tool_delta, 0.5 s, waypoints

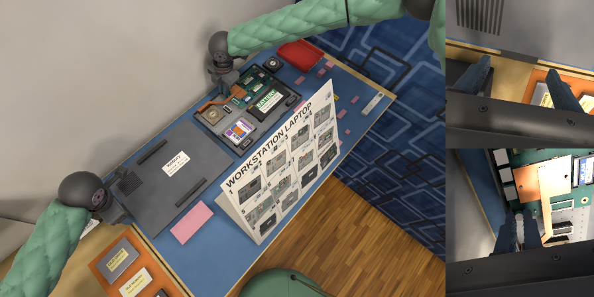R -14 753 596, 0 100 0, 72 0 -70, 12. L -320 726 144, 0 100 0, 71 0 -70, 80. Base. Camera 793, -2 90 43, 100 2 0

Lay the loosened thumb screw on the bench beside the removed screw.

R501500498500500500488 L500500500 B500500500
